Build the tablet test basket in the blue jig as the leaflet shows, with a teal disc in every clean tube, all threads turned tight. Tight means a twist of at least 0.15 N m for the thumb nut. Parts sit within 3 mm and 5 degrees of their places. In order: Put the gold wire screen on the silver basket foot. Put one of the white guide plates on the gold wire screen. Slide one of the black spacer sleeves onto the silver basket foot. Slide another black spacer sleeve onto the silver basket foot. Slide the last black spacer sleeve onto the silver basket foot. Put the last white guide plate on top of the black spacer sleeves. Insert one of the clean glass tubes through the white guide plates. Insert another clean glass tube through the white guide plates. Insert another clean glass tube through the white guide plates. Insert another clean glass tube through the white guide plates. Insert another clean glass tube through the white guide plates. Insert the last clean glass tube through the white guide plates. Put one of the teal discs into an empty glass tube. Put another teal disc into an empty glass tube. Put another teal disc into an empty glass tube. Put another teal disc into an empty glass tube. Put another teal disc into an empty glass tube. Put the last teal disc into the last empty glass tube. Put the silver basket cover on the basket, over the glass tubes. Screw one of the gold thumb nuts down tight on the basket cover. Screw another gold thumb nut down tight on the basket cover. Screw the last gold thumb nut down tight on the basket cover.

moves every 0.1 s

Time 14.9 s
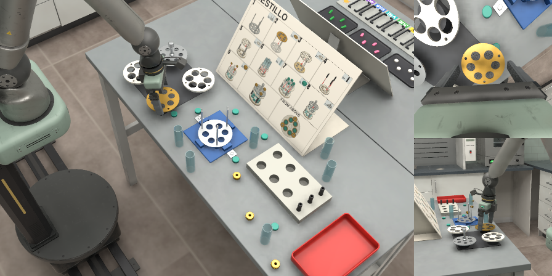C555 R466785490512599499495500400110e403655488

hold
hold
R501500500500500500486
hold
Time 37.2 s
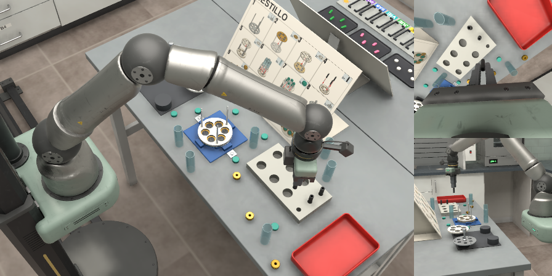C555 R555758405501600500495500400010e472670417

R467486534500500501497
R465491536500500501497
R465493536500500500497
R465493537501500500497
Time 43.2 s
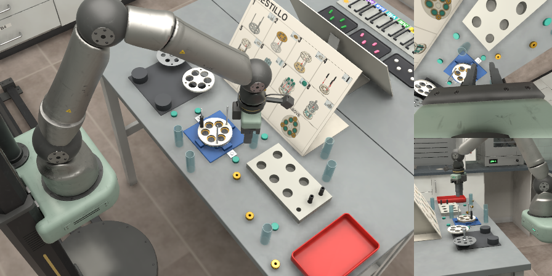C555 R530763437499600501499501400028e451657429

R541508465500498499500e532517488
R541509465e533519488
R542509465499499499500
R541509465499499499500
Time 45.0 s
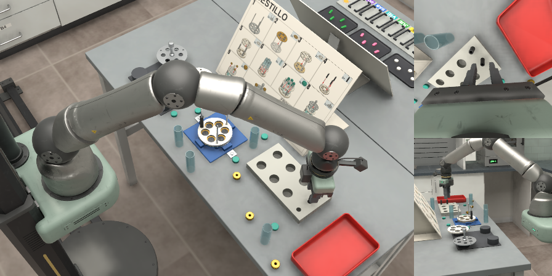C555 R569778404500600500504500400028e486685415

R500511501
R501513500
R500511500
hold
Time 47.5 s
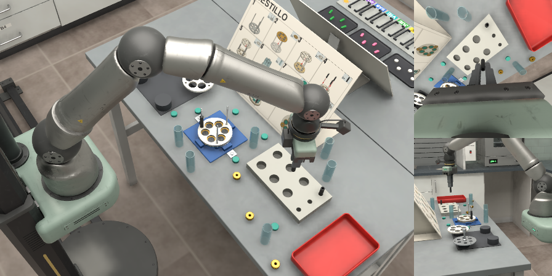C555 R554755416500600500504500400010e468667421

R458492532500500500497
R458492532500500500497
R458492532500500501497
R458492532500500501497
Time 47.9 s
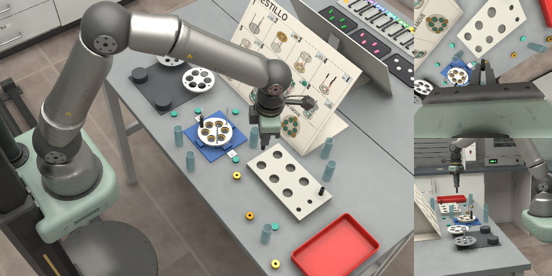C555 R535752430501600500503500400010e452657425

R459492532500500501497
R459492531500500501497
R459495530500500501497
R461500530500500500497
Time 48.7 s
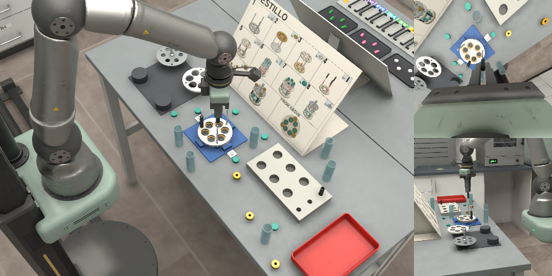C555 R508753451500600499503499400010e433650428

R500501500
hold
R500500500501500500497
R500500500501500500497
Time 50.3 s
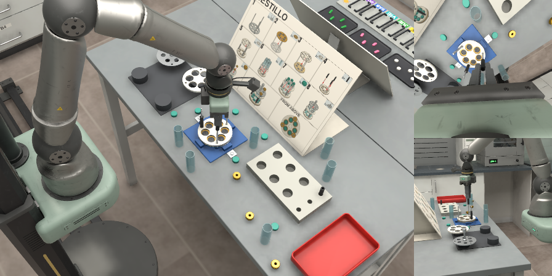C555 R508763451500600500503500400010e438651429

R500530500500500500497
R500529500500500499497
R500524500500500499497
R500516500501500500497
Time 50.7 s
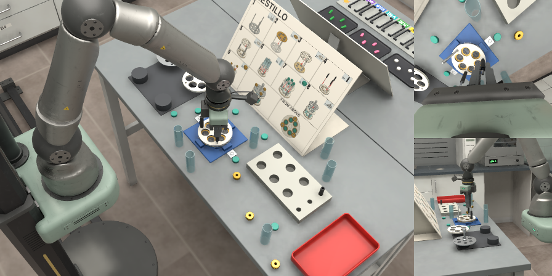C555 R508775451500600500503500400010e445654432

R500509500501500500497
R499503499500500500497
R499500500500500500497
R500500500500500500497
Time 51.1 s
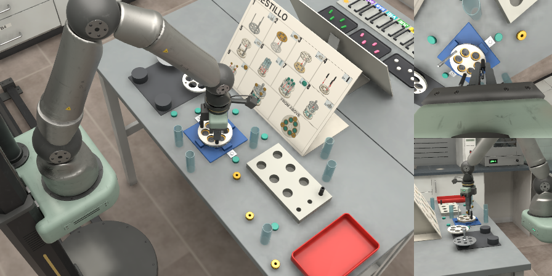C555 R507778451500600500503500400010e446655432

R500500500500500500497
R500500500500500500514
hold
hold
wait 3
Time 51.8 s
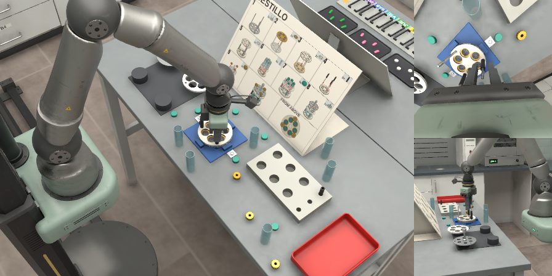C555 R507778451500600500503500400024e446655432

R500491500
R500479500
R500465500
R504458498
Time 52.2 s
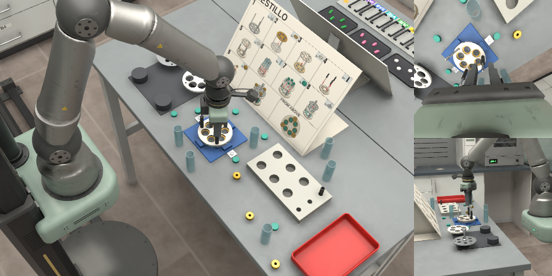C555 R507769451500600501503500400024e441652430

R519469489
R536485479500500500504
R545498474
R546504472
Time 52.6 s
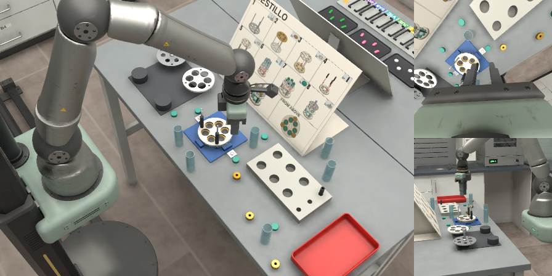C555 R521760443500600501503501400028e445654428

R546507473e538518493
R546509473
R546509473
R546510474
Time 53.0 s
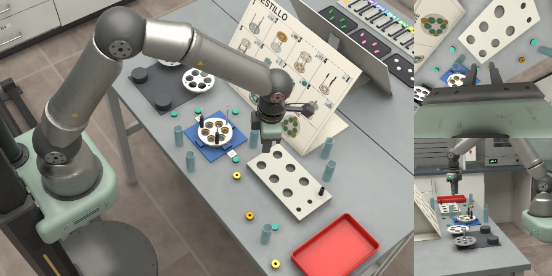C555 R541763431500600501503501400028e462663425

R546510473
R545510473
R545511474
R545513474
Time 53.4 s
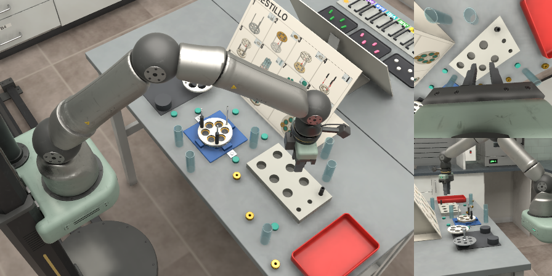C555 R562768419500600501503501400028e478676421

R543515475
R538517478
R522518487
R507517496
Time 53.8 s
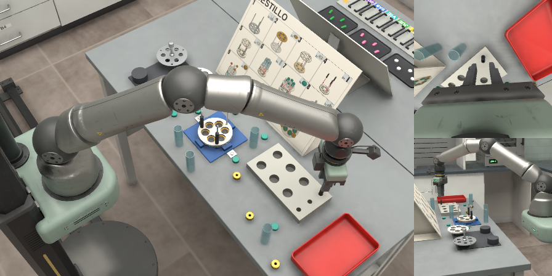C555 R577775410500600501503501400028e490692417

R501510500
hold
hold
hold
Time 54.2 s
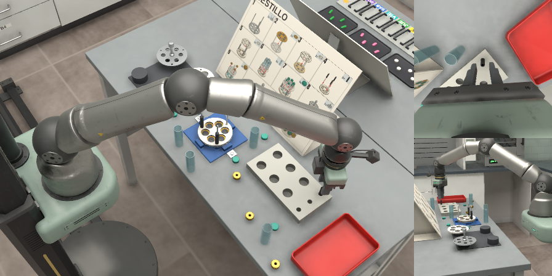C555 R577778410500600501503501400028e491693417

hold
hold
R499500501
hold
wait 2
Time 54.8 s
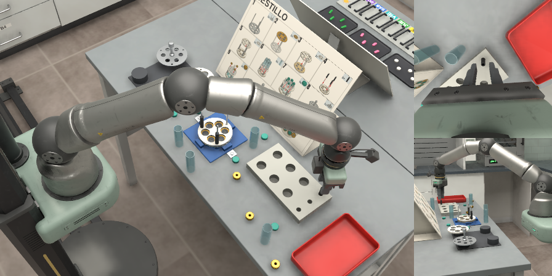C555 R577778410500600501503501400028e491693417

R500505500
R500511500499499501500
R500513500
R501511500500500500500
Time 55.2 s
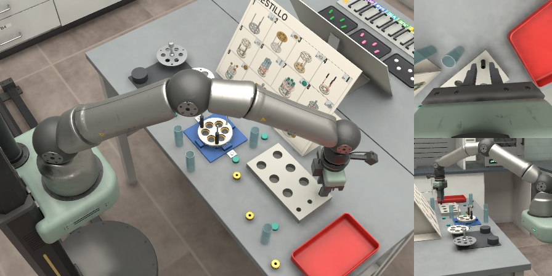C555 R577782410499600500504500400028e492695417

R500507500
hold
hold
R500499500500500500479
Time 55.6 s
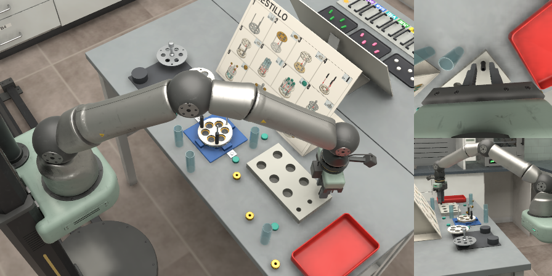C555 R577784410500600500504500400028e492695417

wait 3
R500500500500500500497
R500500500500500500497
R500500500500500500497
R500500500500500500497
R500500500500500500497
R500500500500500500497
R500500500500500500497
R500500500500500500497
R500500500500500500497
R500500500500500500497
R500499500500500500497
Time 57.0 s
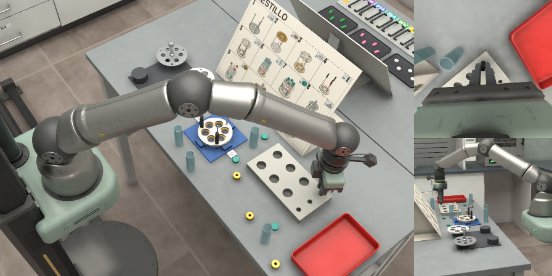C555 R577783410500600500504500400010e492695417

R500492500500500500497
R500482500500500500497
R499468500500500500497
R497457502500500500497
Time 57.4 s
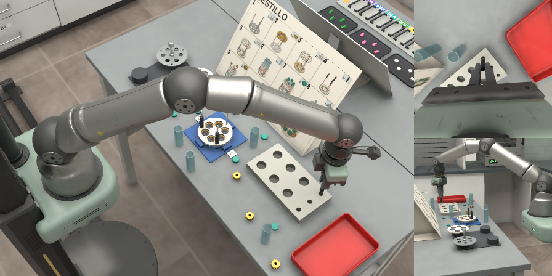C555 R577773410500600500504500400010e490692417

R491454509500500500497
R484458516500500500497
R474470524500500500497
R467482530500500500497
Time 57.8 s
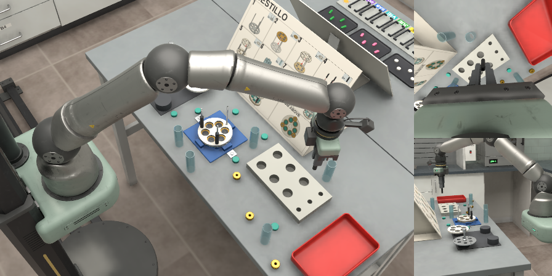C555 R568757419500600500504500400010e481680420

R463490534500500501497
R462493535500500501497
R463493535500500500497
R463492535500500500497
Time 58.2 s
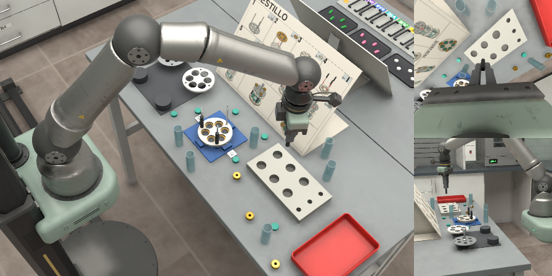C555 R551754434501600500504500400010e467667427

R463493535500500501497
R462493535500500501497
R463493535500500500497
R463493535500500500497
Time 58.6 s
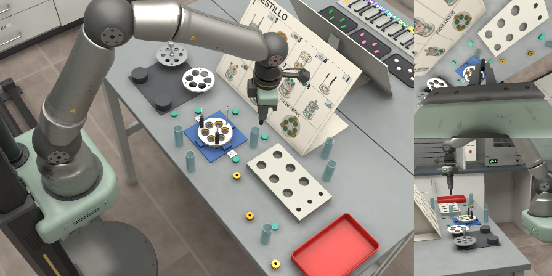C555 R534751450501600500504500400010e454658431

R463493535500500501497
R463494534500500501497
R465499532501500500497
R468505529501500500497
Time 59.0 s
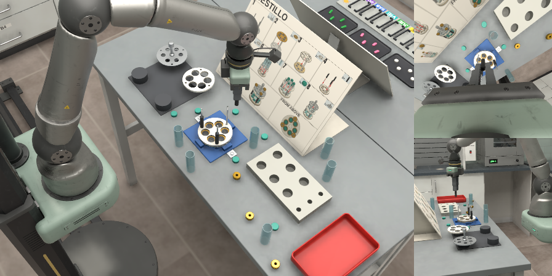C555 R518749464501600500504500400010e443654433

R480511519500500501497
R492514508500500501497
R498510502500500500497
R499503500500500500497
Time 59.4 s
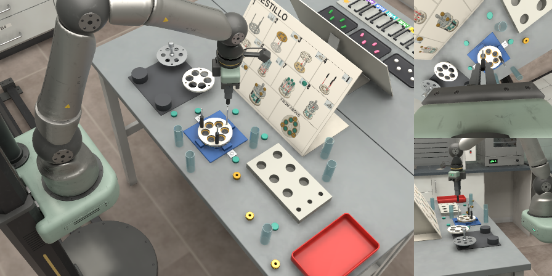C555 R514754468500600500504500400010e441653435

R500500500500500500497
R501500500500500500497
R500499500500500500497
R500499500500500500497
R500500500500500500497
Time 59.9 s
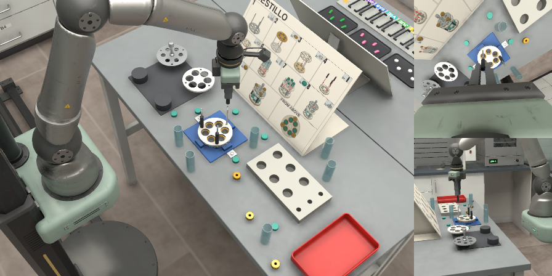C555 R514754468500600500504500400010e441653435

R500500500500500500497
R500501500500500500497
R500505500500500500497
R500509500500500500497
R500509500500500500497
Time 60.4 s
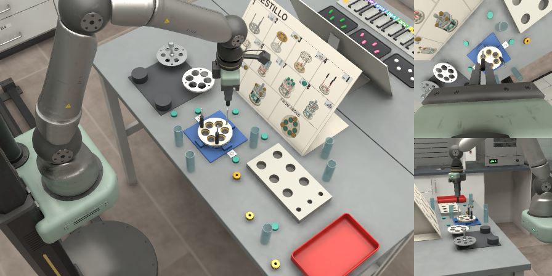C555 R515756468500600500504500400010e442654435

R500509500500500500497
R500514500500500500497
R500519500500500500497
R500524500500500500497
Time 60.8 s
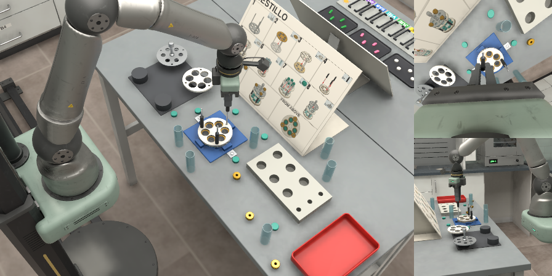C555 R515763468500600500504500400010e445655436

R500528500500500500497
R500530500500500500497
R500527500501500500497
R500520500501500500497
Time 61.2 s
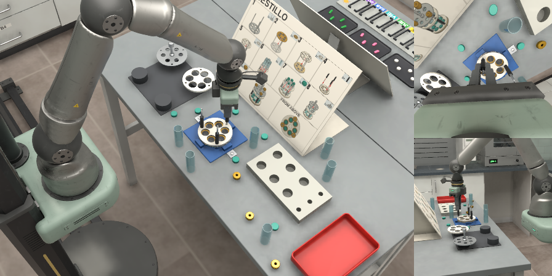C555 R515776468500600500504500400010e451658439

R499513500500500500497
R500505500500500500497
R500501500500500500497
R500500500500500500497
R500500500500500500497
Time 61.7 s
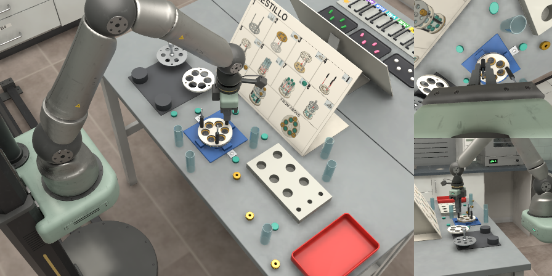C555 R514778468500600500504500400010e453659440

R500500500500500500514
hold
hold
hold
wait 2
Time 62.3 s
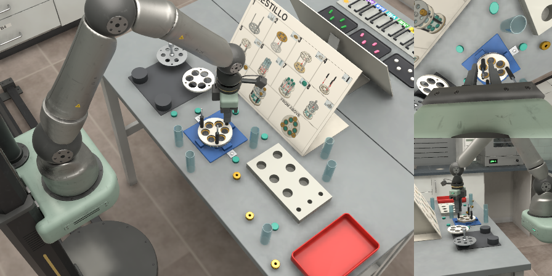C555 R514778468500600500504500400024e453659440

R500491500
R500480500
R500467500
R499458503500499500500
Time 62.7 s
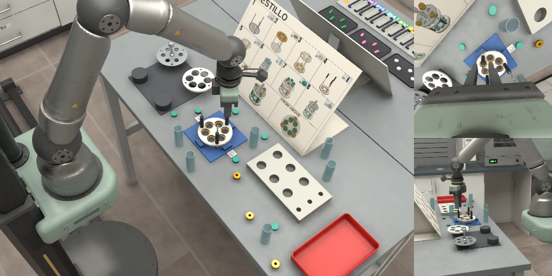C555 R514769468500600500504500400024e448657438

R493459513500497500500
R487469525500494500540
R483491535500492500540
R480511541500491500540
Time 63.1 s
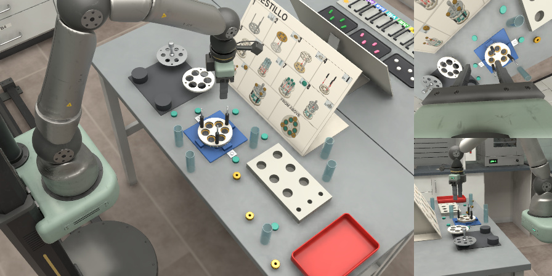C555 R509757478500600501512501401064e441654438

R479521543499490500540
R478522543500490500528e510508517
R479522542500490500500
R480523540500491500500
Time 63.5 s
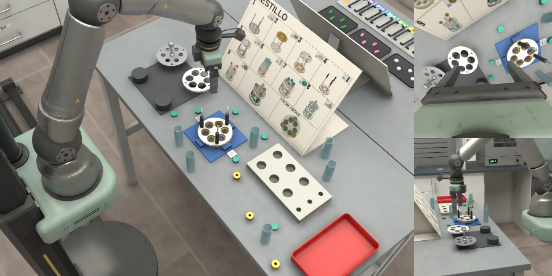C555 R500766497500600500527500404110e445657446

R481526538501492500500
R484528531501493500500
R490525519500495500500
R496519508
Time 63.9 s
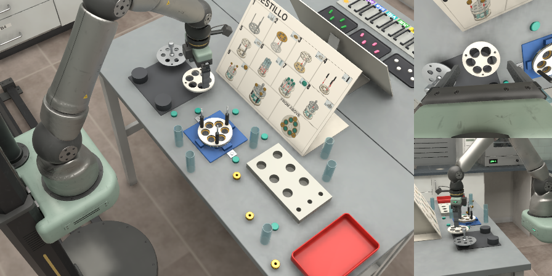C555 R493778510500600500537500407110e449663455

R500510502
hold
hold
hold
hold
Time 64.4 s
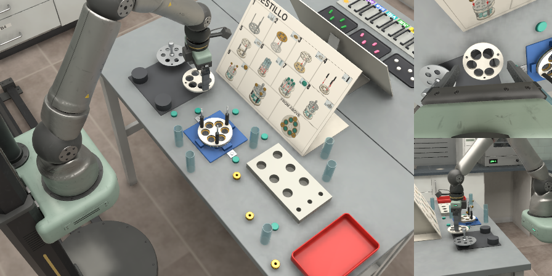C555 R493781511500600500537500407110e450664456

R500506500
R499512499
R500513500500499500500
R500510500
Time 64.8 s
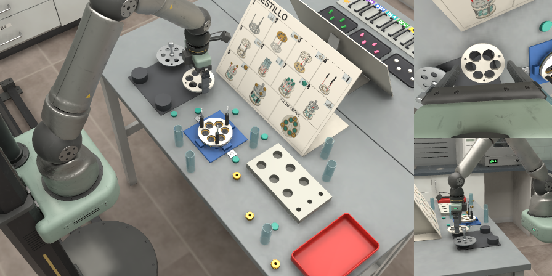C555 R493784511500600500538500407110e451665458

R500506500
hold
hold
R500500500500500500486
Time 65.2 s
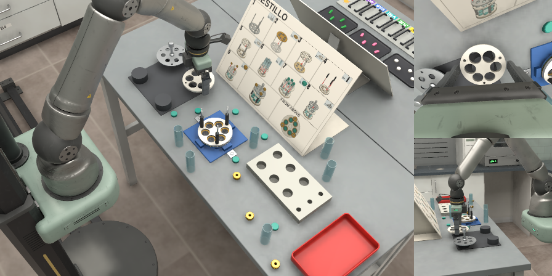C555 R493786511500600500538500408110e452666458

hold
hold
hold
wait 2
R500491500
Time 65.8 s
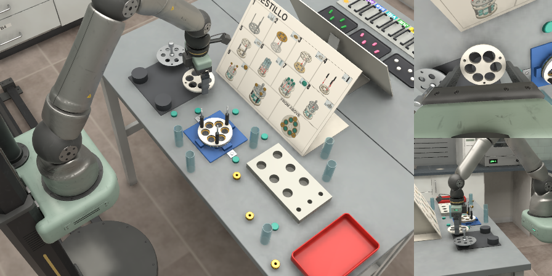C555 R493786511500600500538500408101e452666458

R500481498500501500500
R502470490500505500500
R505463481500508500500
R508465471500512500500
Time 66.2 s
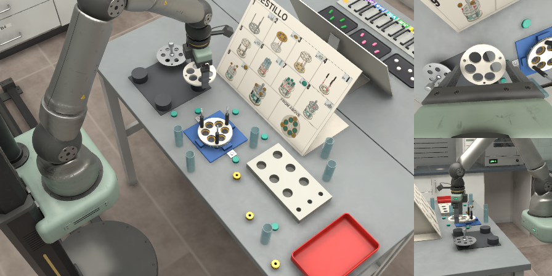C555 R494772505501600500529500404101e446660452

R510471464500516501500
R511478462500518501500
R511484461500518500500
R511488461500518500500
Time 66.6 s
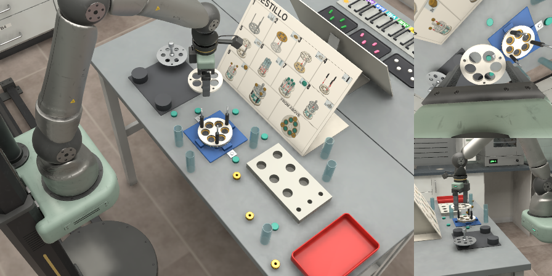C555 R499763488500600501502501400101e440654442

R510490460499518500500
R511492460499517500500
R511495461500517500500
R510500463500517500500
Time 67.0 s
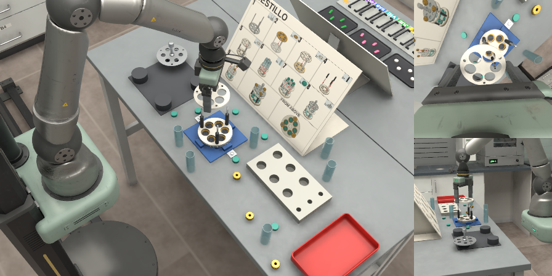C555 R504760470500600501475501403101e437652436

R509504466499515500500
R506510477499510500500
R503513489500505500500
R501509496
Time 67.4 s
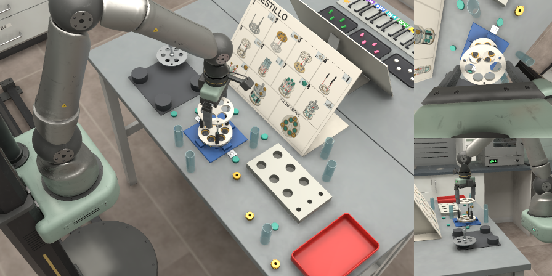C555 R506764461500600500463500407101e438652434

hold
hold
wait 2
R500501500
R501503500
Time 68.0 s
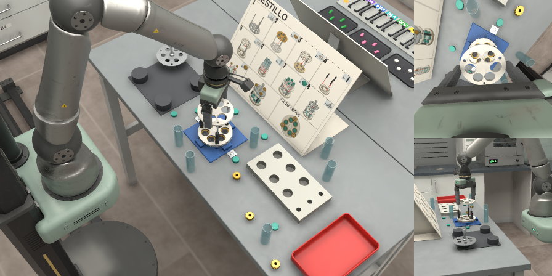C555 R506765461500600500463500407101e439652434

R501504500
R500504500
R499505500
R500505500
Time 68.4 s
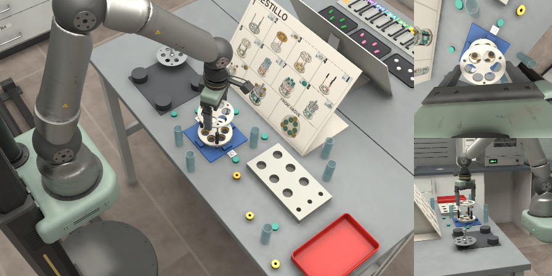C555 R506767461500600500463500407101e440653435

R500503500
R500501500
hold
hold
R500505500
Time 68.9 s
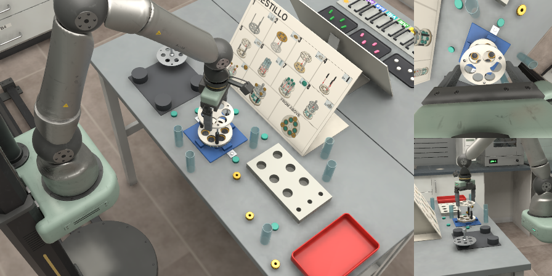C555 R506767461500600500463500407101e440653435

R500511500
R500513500
R500512500500500499500
R500511500
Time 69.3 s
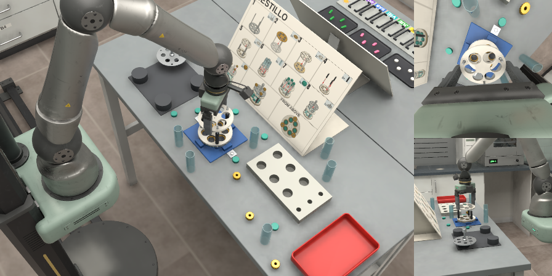C555 R506773461500600500463500407101e443654436

R500507500
R500503500
hold
hold
